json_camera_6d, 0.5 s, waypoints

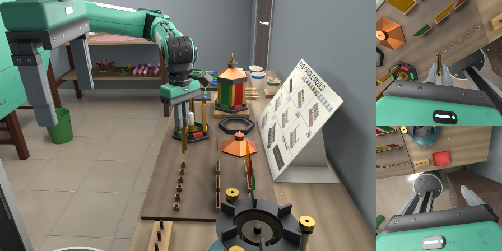R -159 -39 401, 3 89 46, -7 46 -89, 110. L -17 -11 892, 4 90 44, -75 32 -57, 13. Base. Camera 575, -3 -89 -45
{"right": {"position": [-0.159, -0.039, 0.401], "rotation": [0.997, 0.003, -0.079, -0.072, 0.456, -0.887], "gripper": 0.110}, "left": {"position": [-0.017, -0.011, 0.892], "rotation": [0.655, 0.309, -0.689, -0.754, 0.322, -0.573], "gripper": 0.013}, "base": [0.000, 0.000, 0.000]}

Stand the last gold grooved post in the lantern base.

{"right": {"position": [-0.159, -0.040, 0.401], "rotation": [0.997, 0.002, -0.079, -0.071, 0.455, -0.888], "gripper": 0.110}, "left": {"position": [-0.003, -0.070, 1.013], "rotation": [0.964, 0.076, -0.256, -0.263, 0.443, -0.857], "gripper": 0.000}, "base": [0.000, 0.000, 0.000]}
